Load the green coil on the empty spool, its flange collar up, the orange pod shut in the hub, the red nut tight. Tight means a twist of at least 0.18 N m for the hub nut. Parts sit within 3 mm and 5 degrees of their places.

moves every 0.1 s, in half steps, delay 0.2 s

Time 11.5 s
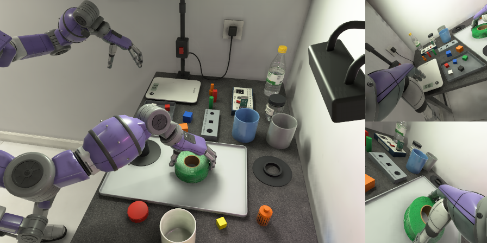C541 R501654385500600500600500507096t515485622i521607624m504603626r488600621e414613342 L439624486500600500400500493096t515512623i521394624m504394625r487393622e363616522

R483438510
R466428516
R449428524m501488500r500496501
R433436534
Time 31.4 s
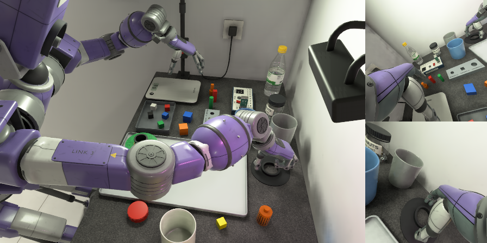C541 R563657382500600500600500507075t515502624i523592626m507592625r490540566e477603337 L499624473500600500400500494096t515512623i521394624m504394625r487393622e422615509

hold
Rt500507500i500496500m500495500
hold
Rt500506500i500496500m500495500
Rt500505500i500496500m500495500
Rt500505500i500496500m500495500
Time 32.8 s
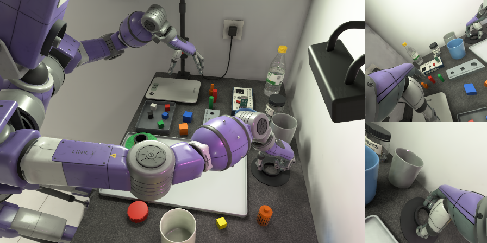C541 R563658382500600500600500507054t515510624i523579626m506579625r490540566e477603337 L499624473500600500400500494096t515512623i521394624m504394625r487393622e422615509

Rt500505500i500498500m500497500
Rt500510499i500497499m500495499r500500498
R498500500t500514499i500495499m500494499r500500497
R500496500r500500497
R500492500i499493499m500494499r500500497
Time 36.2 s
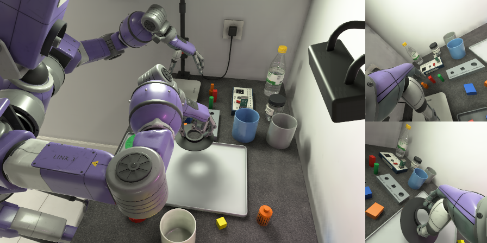C541 R504635398500600500600500507050t515513624i524577625m506578625r490543556e474591321 L499624473500600500400500494096t515512623i521394624m504394625r487393622e422615509

B496499503
Rt502512499 B487494512
B475486524
B463479535
B455474543
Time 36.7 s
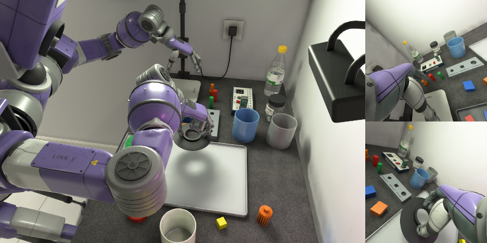C541 R501636400500600499600500509050t516513624i524577625m506577625r490543556e473591321 L494625475500600500400500491096t515512623i521394624m504394625r487393622e419615509

B449470549
B449470549
B452472546
B459476541
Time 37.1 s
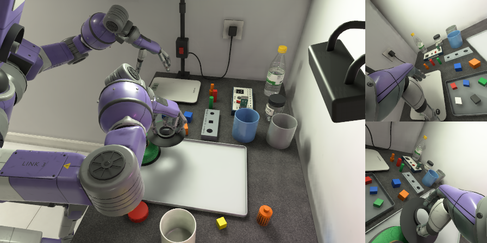C541 R479635403500600500598500522050t516512624i524577625m506577625r490543556e464591322 L463624476500600500402500478096t515512623i521394624m504394625r487393622e386615501

B469482531
B480489520
B492496508
hold
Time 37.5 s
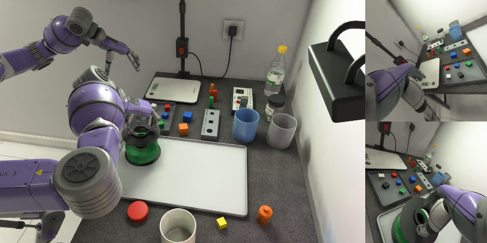C541 R462635404500600500595500532050t516512624i524577625m506577625r490543556e454591322 L438624475501600500405501468096t515512623i521394624m504394625r487393622e355615490

hold
hold
Rt500513499
hold
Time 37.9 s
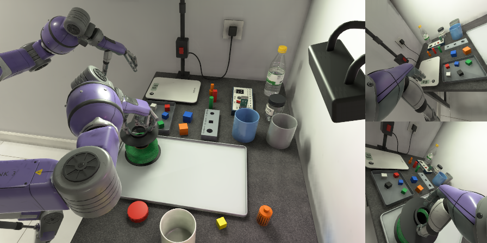C541 R461635404500600500594500533050t516512624i524577625m506577625r490543556e453591322 L436625475500600500406500467096t515512623i521394624m504394625r487393622e352615489

hold
R502504498
R502510496
R503518494
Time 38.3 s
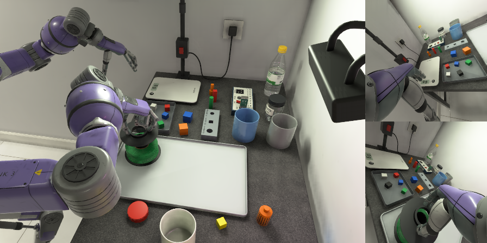C541 R461635404500600500594500533050t516513624i524577625m506577625r490543556e453591322 L436624475500600500406500467096t515512623i521394624m504394625r487393622e352615489

R504524497498500502500
R502526498
R500526500
R500526500
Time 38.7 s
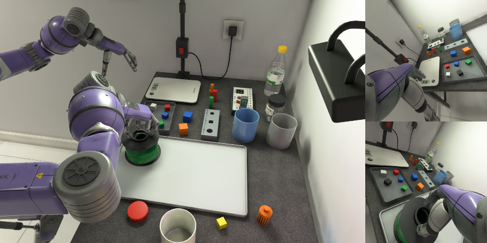C541 R461639403499600499594501533050t516513624i524577625m506577625r490543556e453593321 L436624475500600500406500467096t515512623i521394624m504394625r487393622e352615489

R500526500
R500520500
R500514500t499512499
hold
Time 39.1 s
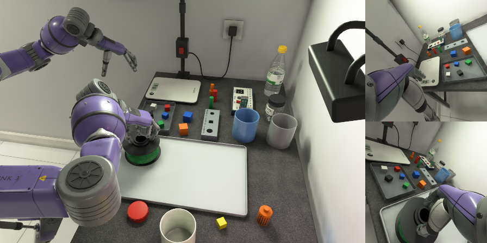C541 R461644403499600499594501533050t516513624i524577625m506577625r490543556e453596321 L436624475500600500406500467096t515512623i521394624m504394625r487393622e352615489

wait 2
Rt500506500i500497500m500497500
Rt501500500i500501500m500499500
R500500500t500499500m500501500
Rt500499500i500502500m500502500
Rt500498500i500502500m500503500
Rt500497500i500503500m500503500
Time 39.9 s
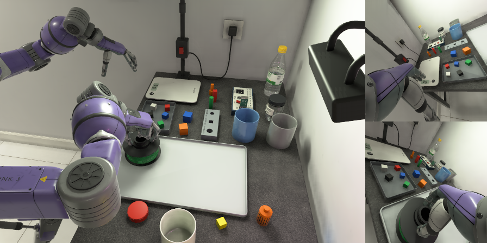C541 R461646403499600499594501533053t515511625i524578625m506579625r490543556e453596321 L436624475500600500406500467096t515512623i521394624m504394625r487393622e352615489

Rt500493500i500509500m500509500r500499504
Rt500495500i500509500m500510500r500498506
Rm500509500r500497507
R500498500t500504500i500496500m500498500r500499507
R500486500t500510500i500489500m500488500
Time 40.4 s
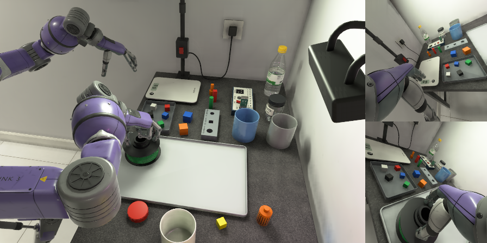C541 R461646403499600499594501533068t515505625i524588625m506588625r490541561e453596321 L436624475500600500406500467096t515512623i521394624m504394625r487393622e352615489

R502476498t500512500i500488500
R507470495t500510500i500495500m500495500
R516472488500502500500t500503500i500497500m500496500
R538478471500506500500t500502500
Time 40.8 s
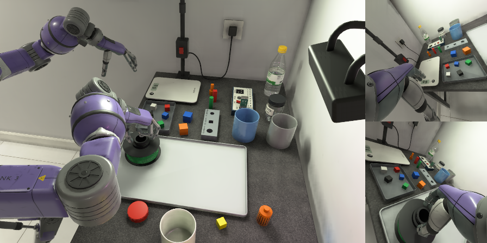C541 R461643403499600499594501533051t515513625i524578625m506580625r490540566e453595321 L436624475500600500406500467096t515512623i521394624m504394625r487393622e352615489

R560486453500508500500t500502500i500497500r500500499
R576492441500508500500t500501500i500499500
R583494436500510500500t500501500
R587496433500510498500
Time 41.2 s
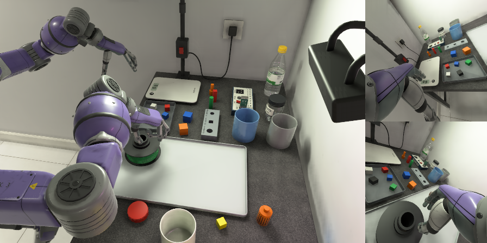C541 R469639397499600499595501530043t515518625i524575625m506576625r490541566e453593314 L436624475500600500406500467096t515512623i521394624m504394625r487393622e352615489

R590498431500512498500r500500501
R590498431500512500500
R587498435500510500500
R589500433500510498500
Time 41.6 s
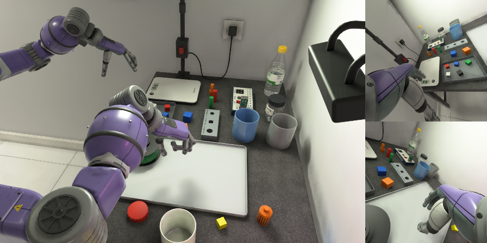C541 R490638381499600499598501522042t515518625i524575625m506576625r490540566e450593303 L436624475500600500406500467096t515512623i521394624m504394625r487393622e352615489

R587500433500510498500
R587500433500510498500
R587502433500512498500
R589502433500512498500
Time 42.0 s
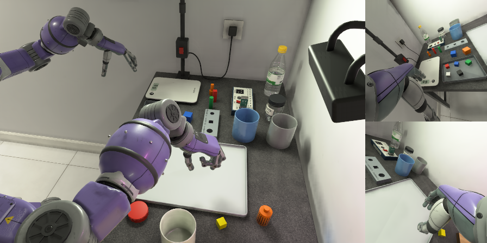C541 R509637367499600499599501514042t515519625i524575625m506576625r490541566e449593297 L436624475500600500406500467096t515512623i521394624m504394625r487393622e352615489

R587502435500510498500
R587504435500510498500
R583506436500510498500
R574506443500510498500
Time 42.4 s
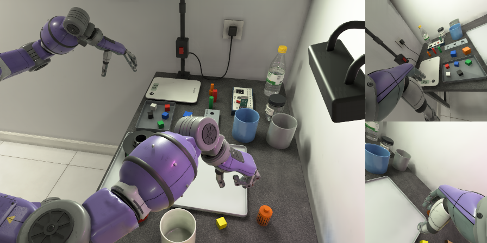C541 R528638352499600499600501506042t515519625i524575625m506576625r490541566e449594298 L436624475500600500406500467096t515512623i521394624m504394625r487393622e352615489

R560506455500508498500
R542508471
R524508485500502498500
R511504493
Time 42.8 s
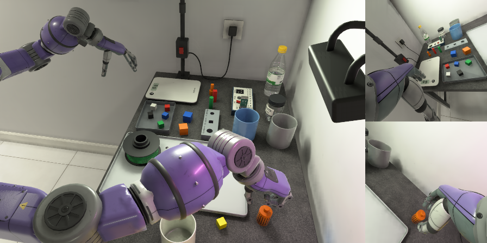C541 R543639341499600500600501500042t515519625i524575625m506576625r490541566e451595306 L436624475500600500406500467096t515512623i521394624m504394625r487393622e352615489

hold
hold
hold
R504506502
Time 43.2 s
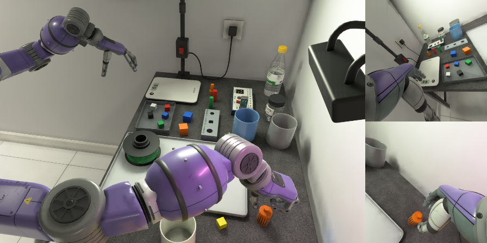C541 R545640339500600500600500500042t515519625i524575625m506576625r490541566e452595308 L436624475500600500406500467096t515512623i521394624m504394625r487393622e352615489

R505512505
R505520505
R506524503
R504520502
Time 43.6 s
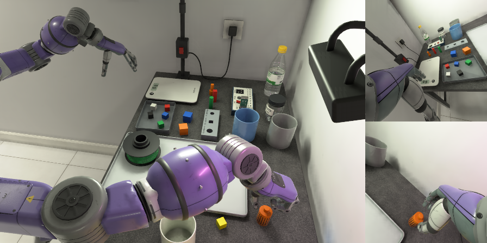C541 R545642340500600500600500500042t515519625i524575625m506576625r490541566e452595310 L436624475500600500406500467096t515512623i521394624m504394625r487393622e352615489

R502512502
R500506500
hold
hold
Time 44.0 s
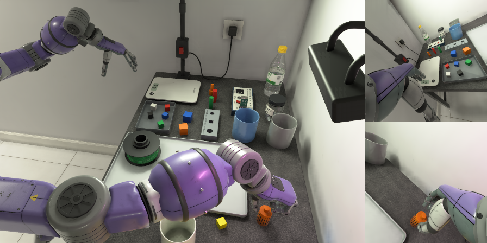C541 R546646340500600500600500500042t515519625i524575625m506576625r490541566e452597311 L436624475500600500406500467096t515512623i521394624m504394625r487393622e352615489

Rt500503500i500497500m500497500
Rt500505500i500495500m500495500
Rt500505500i500495500m500495500
Rt500505500i500495500m500495500
Rt500505500i500495500m500495500
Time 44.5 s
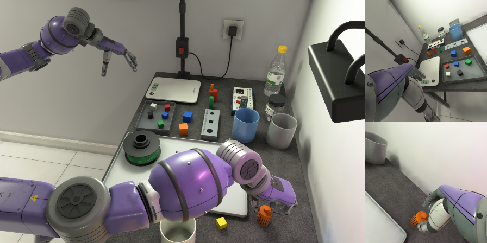C541 R546646340500600500600500500037t515521625i524572625m506573625r490541566e452597311 L436624475500600500406500467096t515512623i521394624m504394625r487393622e352615489

Rt500505500i500495500m500495500
Rt500505500i500495500m500495500
Rt500505500i500495500m500495500
Rt500505500i500495500m500495500
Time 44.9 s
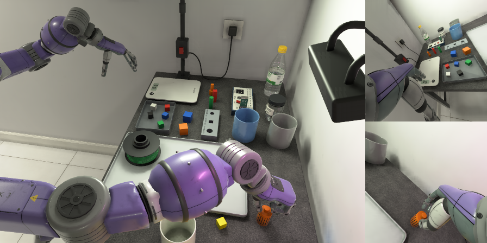C541 R546646340500600500600500500024t515527625i524566625m506567625r490541566e452597311 L436624475500600500406500467096t515512623i521394624m504394625r487393622e352615489

Rt500505500i500495500m500495500
Rt500506500i500494500m500495500
Rt500506500i500494500m500495500
Rt500501500i500497500m500495500
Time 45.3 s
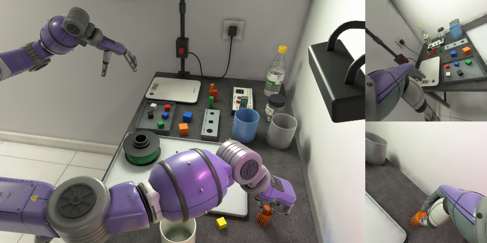C541 R546646340500600500600500500013t515532625i524560626m506561625r490541566e452597311 L436624475500600500406500467096t515512623i521394624m504394625r487393622e352615489

Rt500504498i499498499m500499499
Rt501509497i499496498m500498498r500500498
Rt501514496i498495498m500497498r500500497
Rt501510497i499496498r500500497
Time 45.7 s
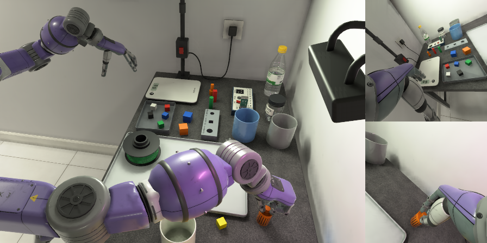C541 R546646340500600500600500500007t515534625i524556626m506556626r490541566e452597311 L436624475500600500406500467096t515512623i521394624m504394625r487393622e352615489

Ri499495498r500500497
Rm499495498r500500497
Rr500500497
hold
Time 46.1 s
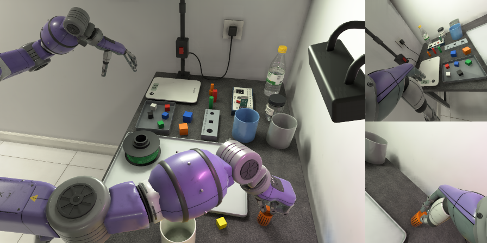C541 R546646340500600500600500500006t515536625i524556625m507557625r490541563e452597311 L436624475500600500406500467096t515512623i521394624m504394625r487393622e352615489

R500498500m500496498r500501497
R500490500
R498480502
R487472510r500501498
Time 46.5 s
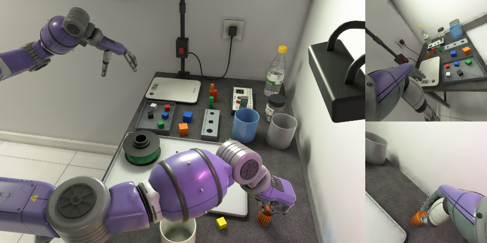C541 R546646340500600500600500500005t515536624i524556625m506557625r490541559e452597311 L436624475500600500406500467096t515512623i521394624m504394625r487393622e352615489

R471468522500498500500
R449466538
R431468550500496502500t501510497r500501499
R420468558500494502500t501511497m500495498
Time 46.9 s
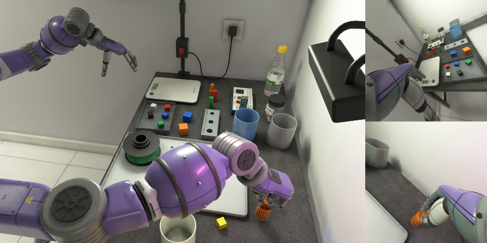C541 R543640343501600500600499500005t515536624i524556625m506557625r490542557e451595308 L436624475500600500406500467096t515512623i521394624m504394625r487393622e352615489

R415472562500494502500t501512496i498494498e491480473
R413474565500496502500
R413476565500496502500m500494497
R413480565500494502500i498493498
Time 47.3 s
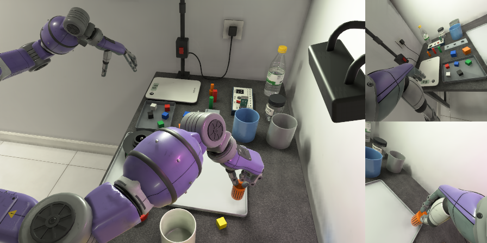C541 R527634354501600500600499503005t515536624i524556625m506557625r490543556e449592299 L436624475500600500406500467096t515512623i521394624m504394625r487393622e352615489

R411480565500494502500
R408480569500494502500
R411482567500494502500
R413482565500494502500
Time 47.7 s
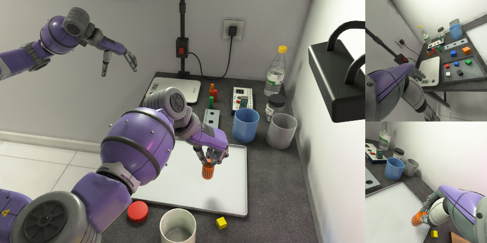C541 R511630366501600500600499506005t515536624i524556626m507557625r490543556e449589299 L436624475500600500406500467096t515512623i521394624m504394625r487393622e352615489

R411484567500494502500
R411486567500496502500
R410490569500496502500e509484554
R413492565500494500500e507482557
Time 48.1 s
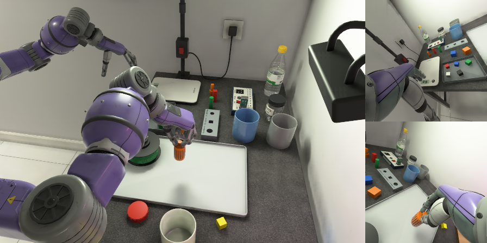C541 R489625382501600500599499511005t515536624i524556626m507557625r490543556e451587305 L436624475500600500406500467096t515512623i521394624m504394625r487393622e352615489

R415494564500494500500
R422500556500496502500
R440506543500496502500
R460510531
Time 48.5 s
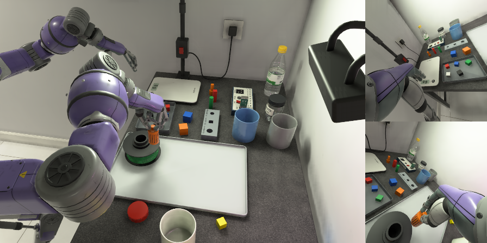C541 R470623396501600500599499515005t515536624i524556626m507557625r490543556e452583318 L436624475500600500406500467096t515512623i521394624m504394625r487393622e352615489

R478512517
R491510507
R498504502
hold
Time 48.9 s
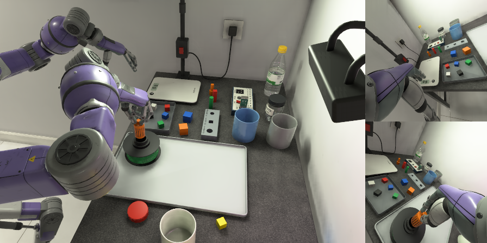C541 R461625403500600500599500516005t515536624i524556626m507557625r490543556e452584325 L436624475500600500406500467096t515512623i521394624m504394625r487393622e352615489

hold
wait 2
R502500500
hold
hold
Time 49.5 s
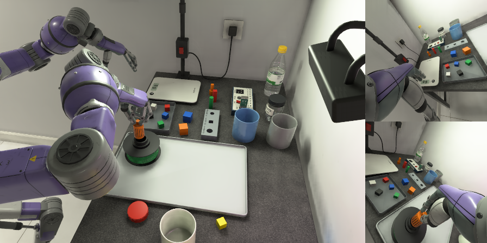C541 R460626403500600500599500516005t515536624i524556626m507557625r490543556e452584326 L436624475500600500406500467096t515512623i521394624m504394625r487393622e352615489

hold
R500502498502500498500
R501508496
R501514496502500496500
R500518498504500497500
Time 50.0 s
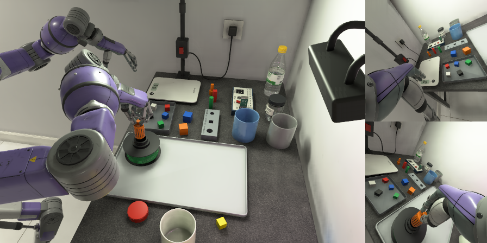C541 R461626403501600501599499516005t515536624i524556626m507557625r490543556e452584325 L436624475500600500406500467096t515512623i521394624m504394625r487393622e352615489

R500518498
R500514498
R500508500
hold
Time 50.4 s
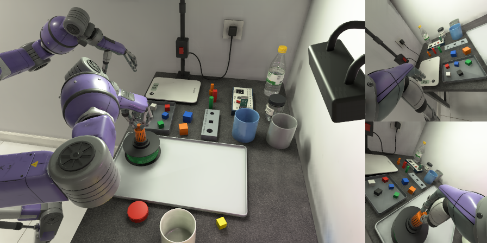C541 R461629403502600503599497516005t515536624i524556626m507557625r490543556e453586324 L436624475500600500406500467096t515512623i521394624m504394625r487393622e352615489

hold
hold
R500510500
R500522500
R500536500
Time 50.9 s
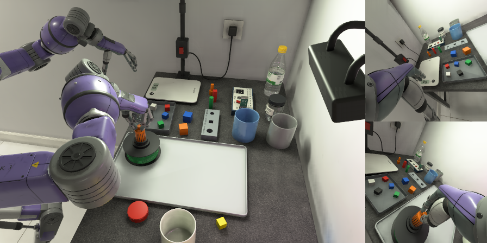C541 R461630403502600503599497516005t515536624i524556626m507557625r490543556e453587324 L436624475500600500406500467096t515512623i521394624m504394625r487393622e352615489

R500542500
R500536500
R500522500
R500510500
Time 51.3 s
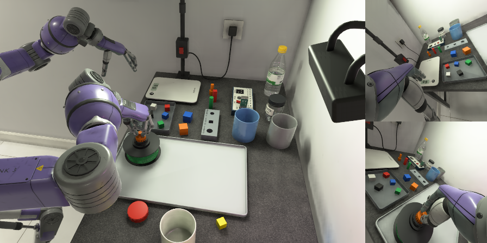C541 R461638403502600502599497516005t515536624i524556626m507557625r490543556e453591324 L436624475500600500406500467096t515512623i521394624m504394625r487393622e352615489

hold
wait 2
R500502500t501506499i499497499m500497499
Rt499500500i500499500m500499500
Rt500499500i500501500m500501500
